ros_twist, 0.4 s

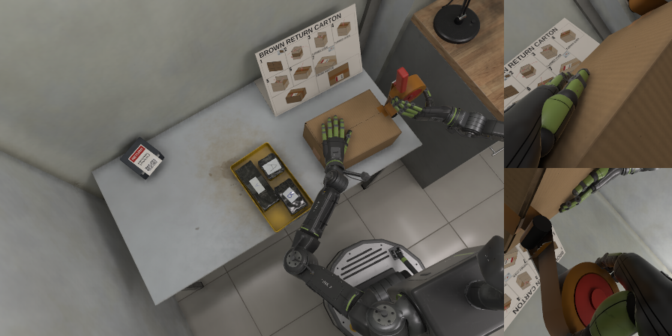R 611 -258 273, 100 4 8, -3 100 -8, 96, tips 23 -5 125, 20 112 120, 3 111 122, -13 107 121, -28 107 101. L 608 -3 79, 37 -22 -90, -78 45 -43, 30, tips 57 -104 74, 27 -143 96, 5 -154 101, -17 -145 97, -40 -123 85. Base. Camera 259 424 1482, 28 -7 -96, -44 -90 -6

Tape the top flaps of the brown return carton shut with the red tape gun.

right_twist: {linear: {x: 0.000, y: 0.065, z: 0.044}, angular: {x: -0.30, y: -0.02, z: -0.02}}
right_gripper: {position: 0.087}
right_thumb: {thumb_x: -0.013, thumb_y: -0.002, thumb_z: 0.001}
right_index: {index_x: -0.001, index_y: -0.004, index_z: -0.001}
right_middle: {middle_x: 0.001, middle_y: -0.004, middle_z: 0.001}
right_ring: {ring_x: 0.002, ring_y: -0.007, ring_z: 0.002}
right_little: {little_x: 0.000, little_y: 0.000, little_z: 0.000}
left_twist: {linear: {x: 0.000, y: -0.001, z: 0.000}, angular: {x: 0.00, y: 0.00, z: 0.00}}
left_gripper: {position: 0.028}
left_thumb: {thumb_x: 0.001, thumb_y: 0.002, thumb_z: 0.001}
left_index: {index_x: 0.001, index_y: 0.002, index_z: 0.002}
left_middle: {middle_x: 0.000, middle_y: 0.001, middle_z: 0.002}
left_ring: {ring_x: 0.000, ring_y: 0.000, ring_z: 0.000}
left_little: {little_x: 0.000, little_y: 0.000, little_z: 0.000}
cmd_vel: {linear: {x: 0.000, y: 0.000}, angular: {z: 0.000}}
